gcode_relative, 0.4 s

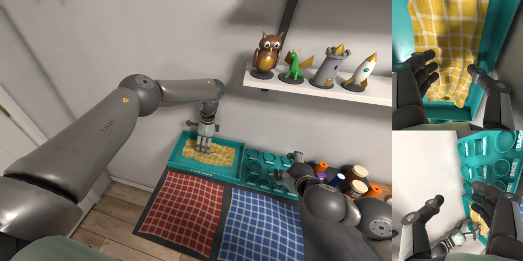R 559 -171 151, 82 8 -57, -58 12 -81, 49, tips 0 -34 145, 23 33 147, 0 33 147, -23 33 147. L 669 149 38, -2 1 -100, 100 1 -2, 53, tips 0 27 145, 23 -46 147, 0 -44 147, -23 -43 147. Base. Camera 134 24 651, 69 22 -69, 31 -95 0

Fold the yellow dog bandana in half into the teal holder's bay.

T1 G91 G1 X-0.3 Y0.0 Z0.2 A0.0 B0.0 C0.0 S49.2
T2 G91 G1 X-3.5 Y-4.1 Z6.7 A0.2 B-0.5 C3.5 S36.1
T2 M100 (index) 0.0 13.9 0.0
T2 M100 (middle) 0.0 13.7 0.0
T2 M100 (ring) 0.0 13.1 0.0
